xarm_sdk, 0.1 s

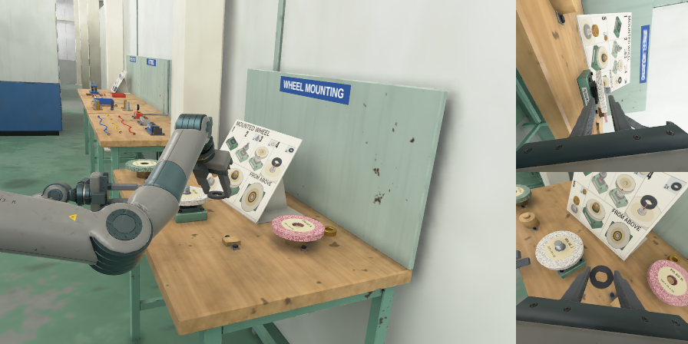R 850 -139 130, 54 34 -77, 52 -85 0, 55. L 750 91 64, 89 -46 -1, 1 -1 100, 32. Base. Camera 211 -1017 490, 64 72 -26, 76 -65 7
right.set_servo_cartesian([849.6, -139.3, 129.8, -179.7, -39.7, 31.5])
right.set_gripper_position(366)
left.set_servo_cartesian([749.5, 91.0, 64.2, 90.7, 0.0, 62.7])
left.set_gripper_position(212)
base.move(0.0, 0.0, 0.0)

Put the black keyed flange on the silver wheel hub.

right.set_servo_cartesian([851.1, -84.5, 133.8, -180.0, -40.0, 19.2])
right.set_gripper_position(299)
left.set_servo_cartesian([748.8, 91.6, 64.4, 90.7, 0.0, 62.6])
